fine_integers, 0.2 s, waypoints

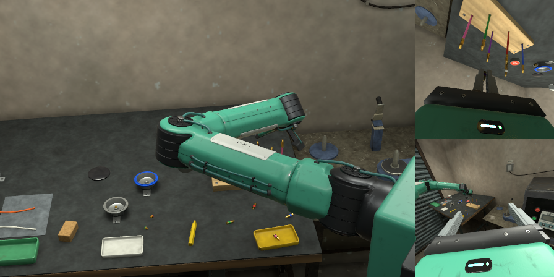R 468 -105 393, 29 96 -7, 96 -28 4, 110. L 489 683 169, 35 59 -73, -89 46 -5, 7. Camera -932 -113 1280, 68 47 -57, 54 -84 -4
46773,-10460,39304,-14673,-11364,-14035,11000,48908,68306,16933,-12892,20697,4422,710

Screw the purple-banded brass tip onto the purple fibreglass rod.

46729,-10471,39321,-14657,-11361,-14051,11000,48890,68419,15643,-12539,20780,4889,0
